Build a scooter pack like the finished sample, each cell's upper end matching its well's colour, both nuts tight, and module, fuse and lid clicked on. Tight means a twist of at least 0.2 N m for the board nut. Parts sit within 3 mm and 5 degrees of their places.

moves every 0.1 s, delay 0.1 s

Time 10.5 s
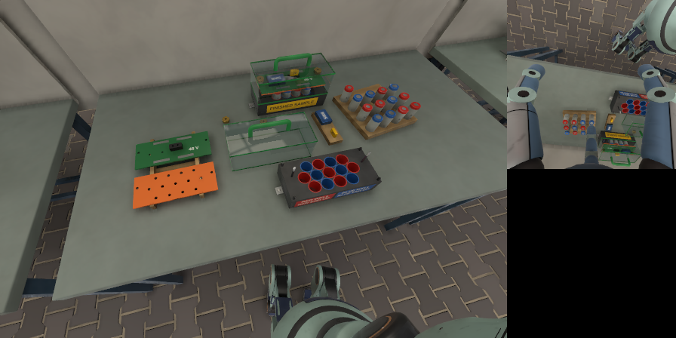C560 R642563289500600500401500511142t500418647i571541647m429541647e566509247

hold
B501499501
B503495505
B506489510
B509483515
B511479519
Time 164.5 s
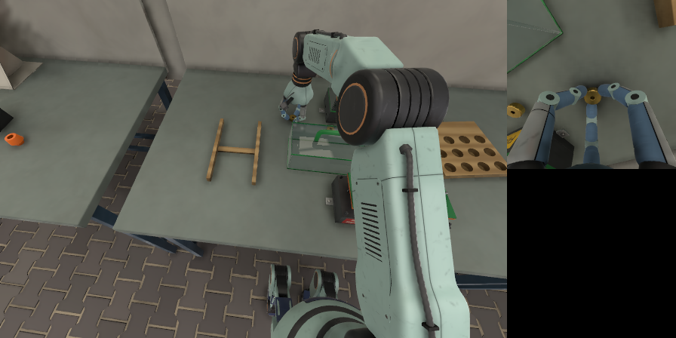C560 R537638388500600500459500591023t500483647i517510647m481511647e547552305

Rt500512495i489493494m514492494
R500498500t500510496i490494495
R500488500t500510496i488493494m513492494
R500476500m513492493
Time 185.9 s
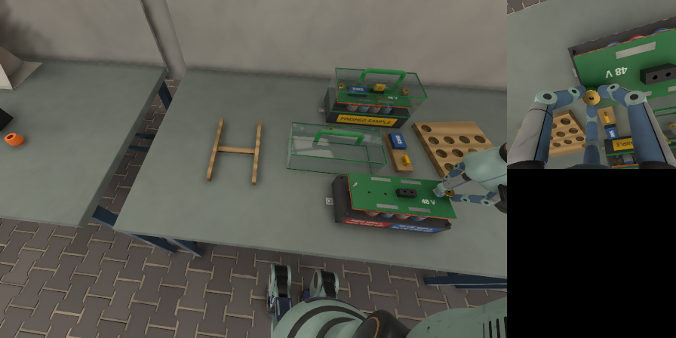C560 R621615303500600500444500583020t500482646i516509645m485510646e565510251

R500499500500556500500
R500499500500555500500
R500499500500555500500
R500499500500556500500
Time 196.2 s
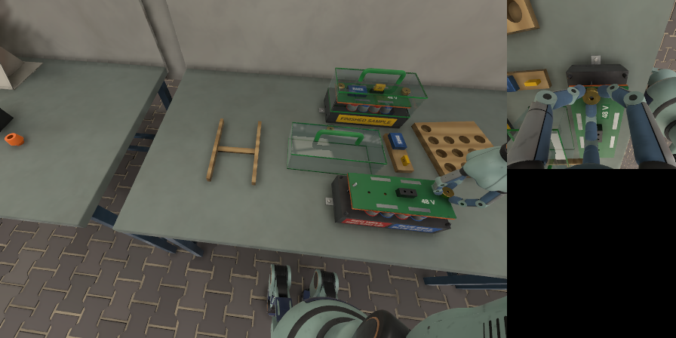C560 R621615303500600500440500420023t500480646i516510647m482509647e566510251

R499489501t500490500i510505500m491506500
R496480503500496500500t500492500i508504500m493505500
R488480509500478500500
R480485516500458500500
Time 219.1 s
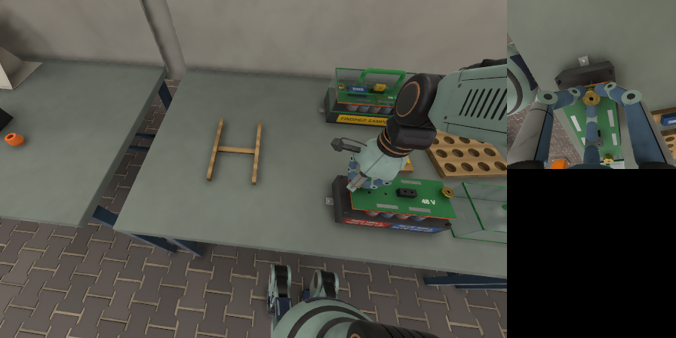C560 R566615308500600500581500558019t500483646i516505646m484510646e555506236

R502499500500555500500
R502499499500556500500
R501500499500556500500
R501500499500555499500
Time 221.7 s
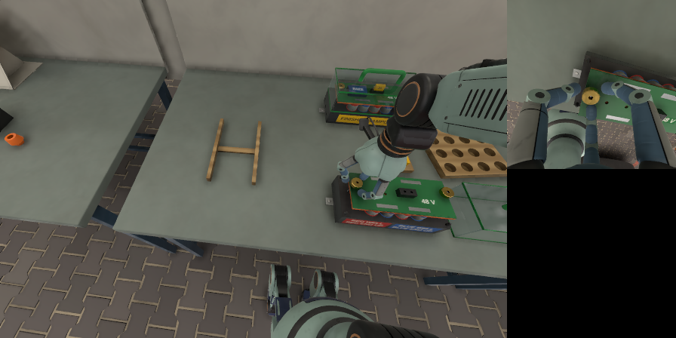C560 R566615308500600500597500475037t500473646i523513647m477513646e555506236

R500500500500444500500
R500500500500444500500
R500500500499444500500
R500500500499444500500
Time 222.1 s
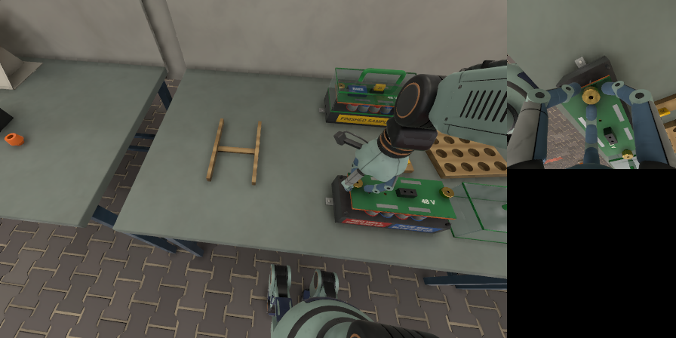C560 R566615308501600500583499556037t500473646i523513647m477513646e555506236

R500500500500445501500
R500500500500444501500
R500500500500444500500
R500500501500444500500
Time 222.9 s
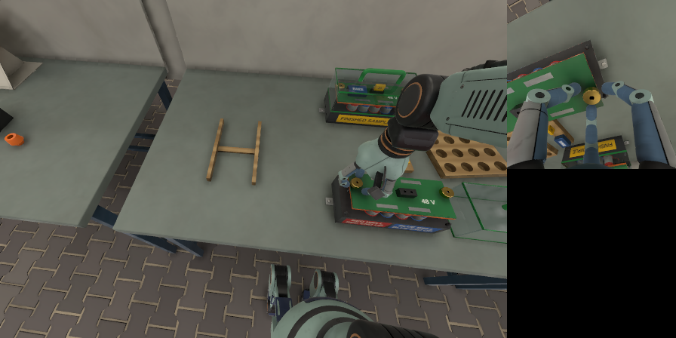C560 R566615308500600501435499576037t500473646i523513647m477513646e554506236

R501500500500444500500
R501500500500444500500
R500500500500444500500
R499500500500444500500
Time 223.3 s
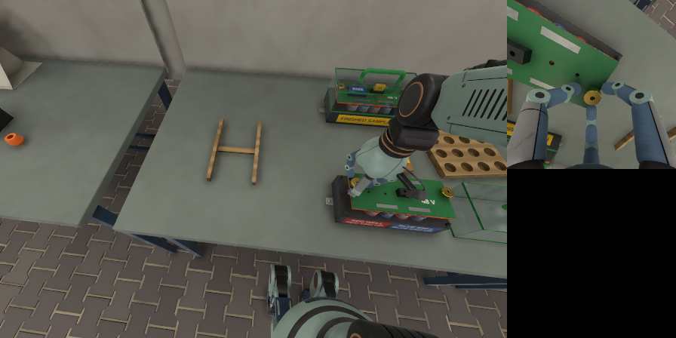C560 R566615308499600500400499502037t500473646i523513647m477513646e554506236

R500500500500444499500
R500500500500444500500
R500500500500444500500
R500500500500448500500
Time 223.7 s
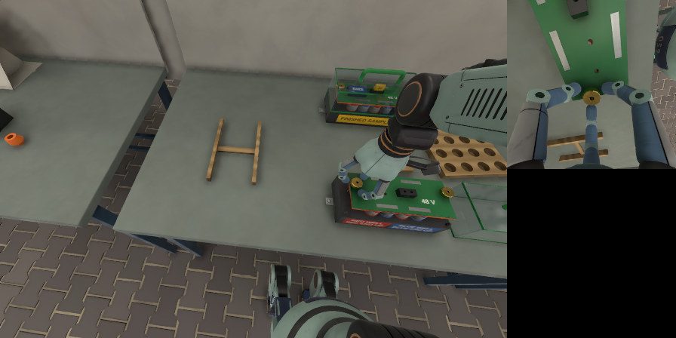C560 R566615308499600500432499427037t500473646i523513647m477513646e555506236

R500500500500467500500
hold
hold
R500500500500500500500
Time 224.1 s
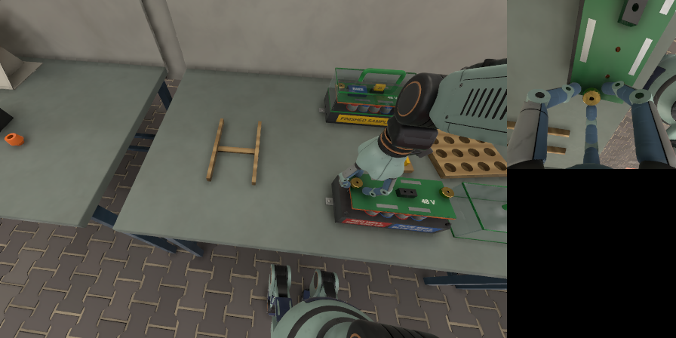C560 R566615308500600500465500406037t500473646i523513647m477513646e555506236

hold
Rt500504501i495498500m504498500
hold
R500500500500501500500t500504500i495497500m504498500
Rt500506500i495497500m504498500
R500500500500501500500i495497500m504498500
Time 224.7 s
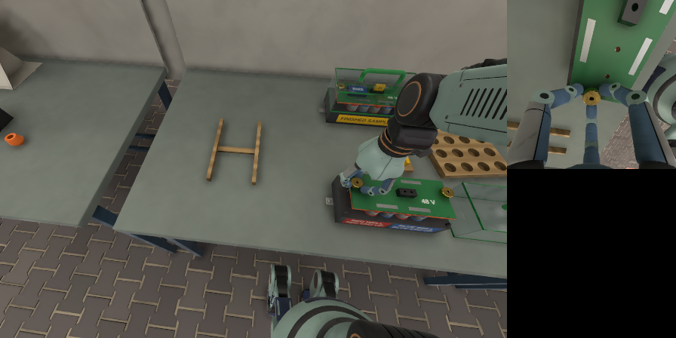C560 R566615308500600500465500406027t500478647i518511647m481511647e555506236

R500500500500502500500t500505500i495497500m504497500
Rt500503498i496498498m503498498
R500500500500501500500t500508496i489494494m511494494
R500500500500505500500t500514493i483490489m517490490
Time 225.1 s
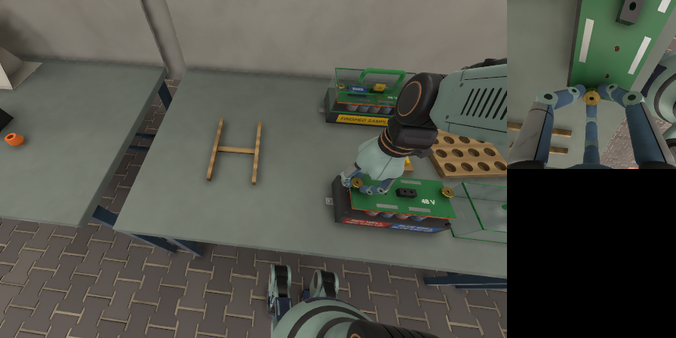C560 R566615308500600500463500407022t500481647i516509647m483510647e555506236

R500500500500524500500t500511495i486492492m514492493
R500499500500544500500t500510496i486493493m513492493
R500499500500554500500i486494493
R500499500500555500500t500511495i484494492m514490492
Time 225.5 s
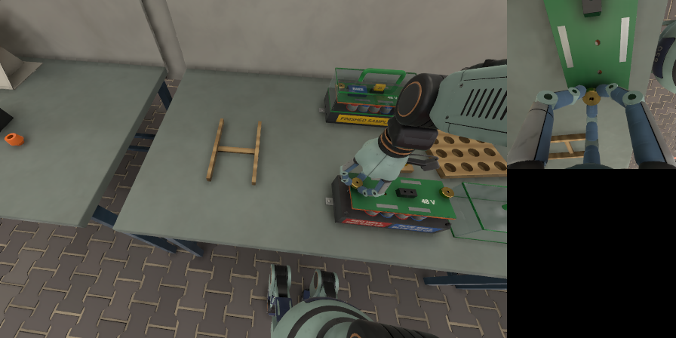C560 R566615308499600500426499433020t500482646i516508646m484510646e555506236

R500499500500556499500t500512494i482493490m516489491
R500499500500556499500t500514493i480492488m518488489
R500499501500556500500
R500499501500556500500i480492489
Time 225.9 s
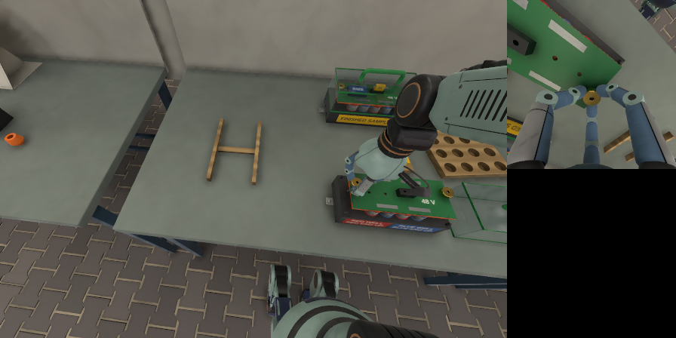C560 R566615308500600500400500510020t500483646i515508646m484510646e555506236

R500499501500556500500
R501499501501556500500
R501499501501556500500
R501499501500556500500
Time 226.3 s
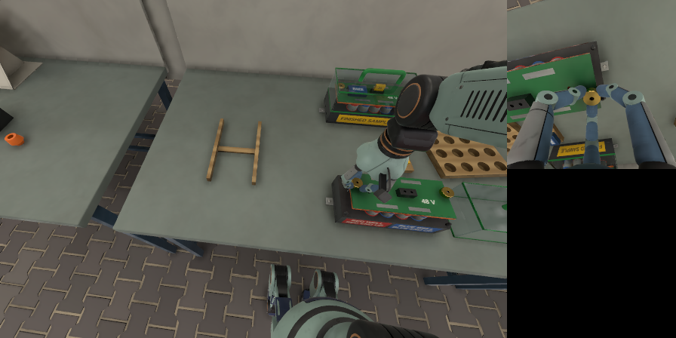C560 R566615308500600500441499581020t500483646i516508646m484510646e555506236

R501499501500555500500
R501499501500556499500
R501499501500555499500i479493489m516487490
R501499501500555500500
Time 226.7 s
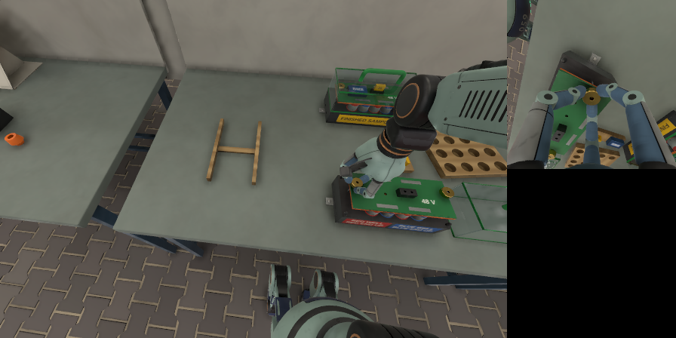C560 R566615308500600500520500598020t500482646i516508646m485510646e555506236

R502499500501556500500
R502499500501556500500
R502499500500556500500
R502499500500556500500
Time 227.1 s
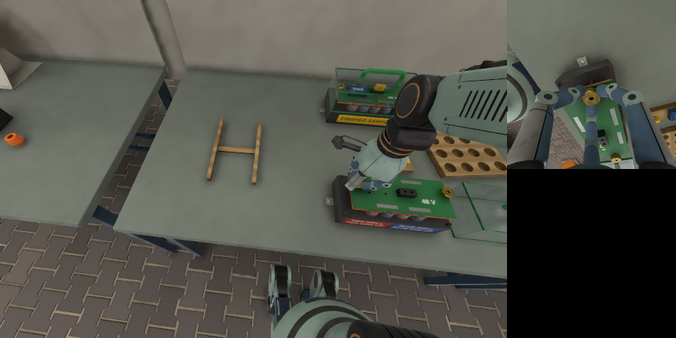C560 R566615308500600500586500551020t500482646i516508646m484509646e555506236

R501499500500556499500
R501499499500556499500i480495489m517489490
R501499499500556500500
R501499499500556500500
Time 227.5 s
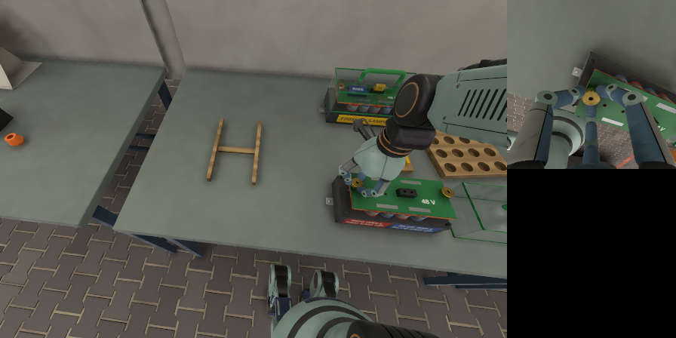C560 R566615308500600500595500469020t500482646i515508646m484509646e555506236

R501499499500555500500
R500499499500555500500
R500499499500555499500
R500499499500552499500
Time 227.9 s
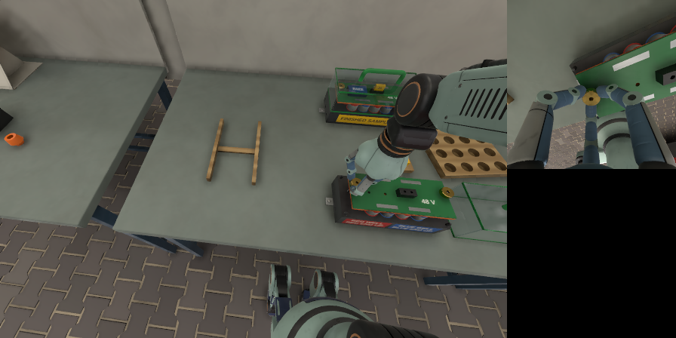C560 R566615308500600500541500409020t500482646i514508646m483509646e555506236

R500499499500533500500
R500499500500512500500
R500499500500502500500
hold
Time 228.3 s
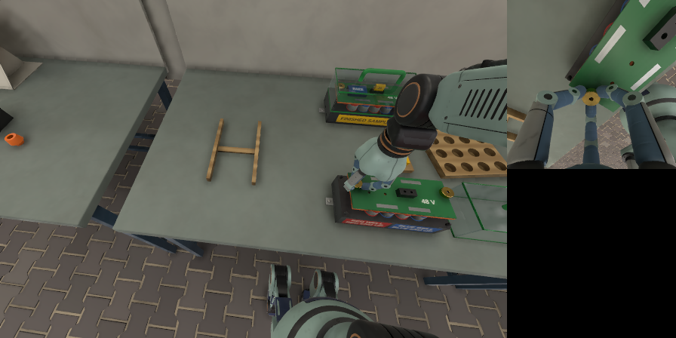C560 R566615308500600500503500400020t500482646i514509646m483509646e555506236

Rt500511495i485495492m514492492
Rt500504499i495498498m505497498
R500499499500495500500t500499500i501501500m499500500
R499499499500476500500t500497500i503502500m498501500
R499500500500456500500t500495500i504502500m496502500
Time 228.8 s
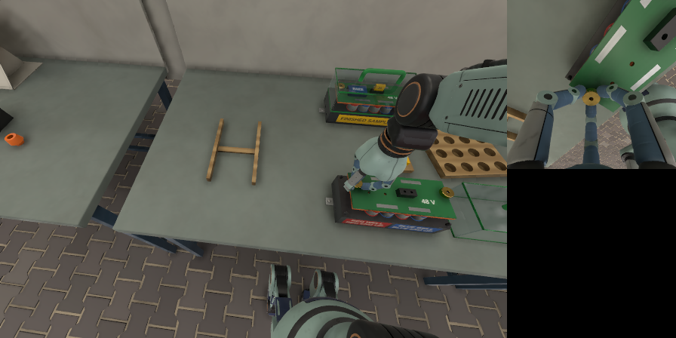C560 R566615308500600500506500400022t500481647i515509647m482509647e555506236

R500500500500446500500t500493500i507504500m495505500
R500500500500444500500t500495500i506503500m497503500
R500500500500443500500
R500500500500444500500
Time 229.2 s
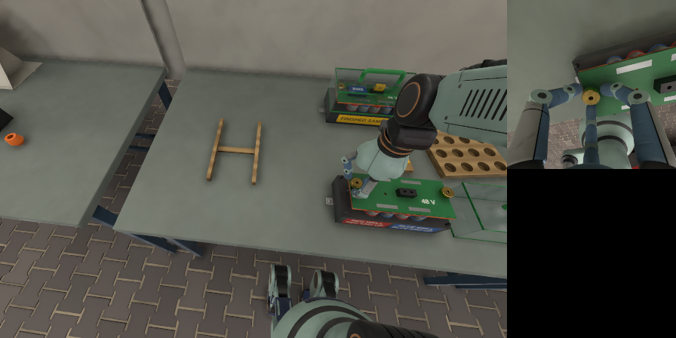C560 R566615308500600500571500430035t500474647i521513646m477513647e555506236

R500500500500445500500
R500500500499444500500
R500500500499443500500
R500500500500445500500
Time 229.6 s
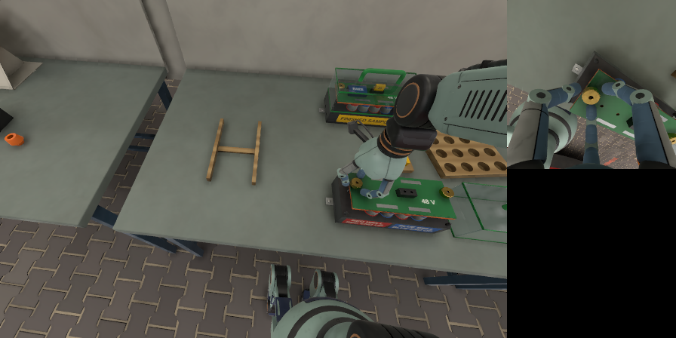C560 R566615308501600500600499507037t500473647i523514646m477513647e555506236

R500500500500445501500
R500500500500444501500
R500500500500444500500
R500500500500444500500
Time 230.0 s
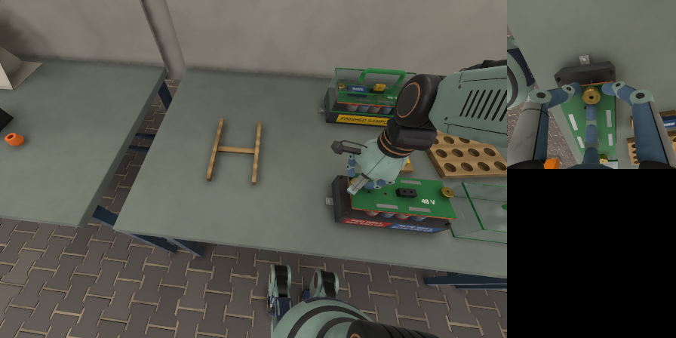C560 R566615308500600500562500579037t500473647i523514646m477513647e555506236

R500500500500444500500
R500500500500444500500
R500500500500444500500
R500500500499444500500
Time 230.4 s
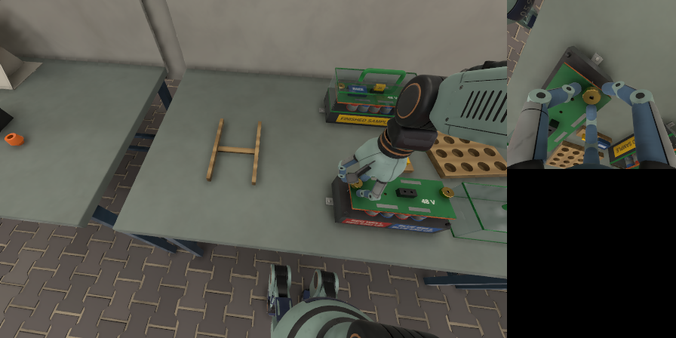C560 R566615308500600501482499598037t500473647i523514646m477513647e554506235

R500500500499444500500
R500500500500444500500
R500500500500444500500
R500500500500444500500
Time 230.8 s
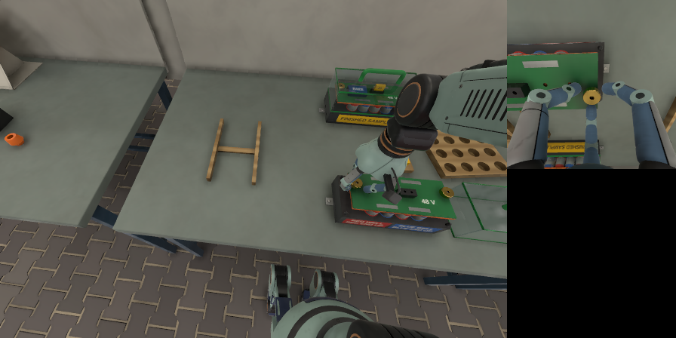C560 R566615308500600500415500552037t500473647i523514646m477513647e555506236

R500500500500445500500
R500500500500444500500
R500500500500444500500
R500500500500443500500
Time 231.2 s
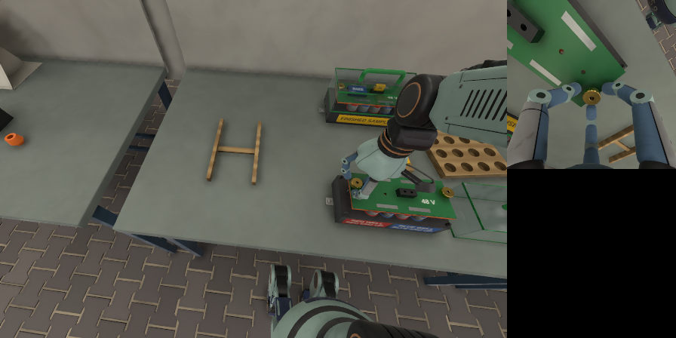C560 R566615308500600500404500472037t500473647i523514646m477513647e555506236

R500500500500444500500
R500500500500448500500
R500500500500468500500
R500500500500489500500
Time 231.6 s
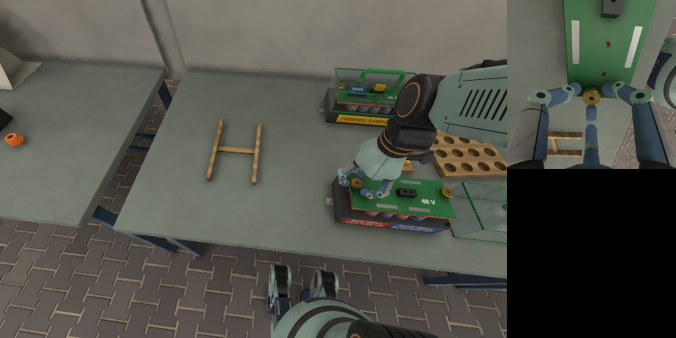C560 R566615308500600500456500410037t500473647i523514646m477513647e555506236

hold
R500500500500500500500
Rt500505500i496498500m504498500
hold
R500500500500501500500t500505500i496498500m504498500
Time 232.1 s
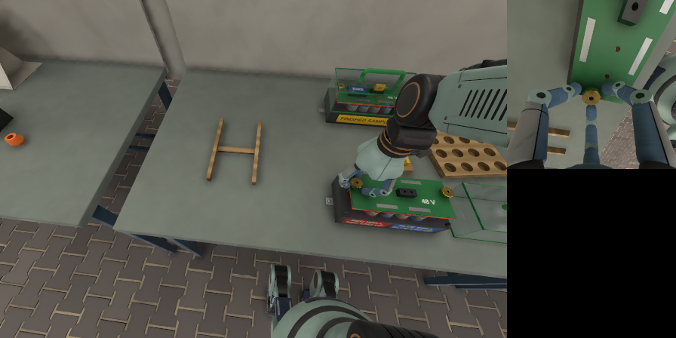C560 R566615308500600500465500406035t500475647i522513646m478512647e555506236

Rt500505500i496497500m505498500
R500500500500501500500t500505500i496497500m504498500
R500500500500502500500t500505500i496497500m501500500
Rt500499500i496498500
